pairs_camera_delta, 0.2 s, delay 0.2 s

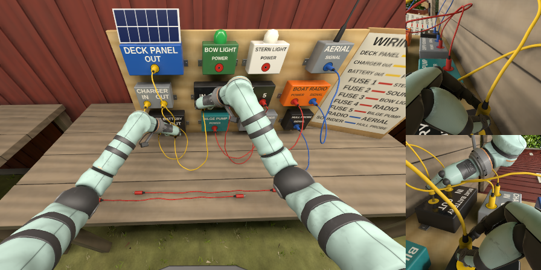R 1 -112 597, -4 -1 100, -100 2 -4, 4, tips 14 29 104, 15 51 105, 6 38 53. L -130 -1 695, -1 19 98, -100 1 -1, 4, tips 13 -27 104, 14 -50 105, 6 -38 53. Base. Head 0 36. Camera 561, 0 -72 -70

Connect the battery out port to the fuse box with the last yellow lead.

R: position x=+0 y=-3 z=+2 grip=-4 thumb thumb_x=+2 thumb_y=+20 thumb_z=-8 index index_x=+2 index_y=-19 index_z=-9 middle middle_x=+0 middle_y=+0 middle_z=+1 | L: position x=+1 y=-3 z=+3 grip=-4 thumb thumb_x=+2 thumb_y=-20 thumb_z=-8 index index_x=+2 index_y=+19 index_z=-9 middle middle_x=+0 middle_y=+0 middle_z=+0 | base forward=+0 left=+0 turn_left=+0.0 | head pan=-0.1 tilt=-0.1
